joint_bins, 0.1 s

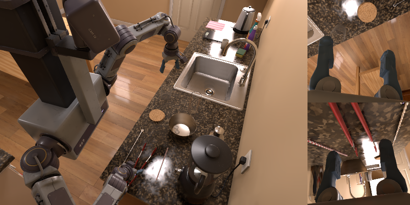R joints 82 40 61 128 25 23 78, 264 -33 980, 12 59 -80, -98 19 0, 59. L joints 153 -11 -67 99 -72 -58 135, 317 376 1305, 1 0 -100, -78 -63 -1, 72. Torso joints 629. Base. Camera 455 -357 1881, -19 64 -75, 95 30 1

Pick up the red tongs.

123 126 126 123 123 128 123 205 128 128 128 128 128 128 128 255 128 128 128 128
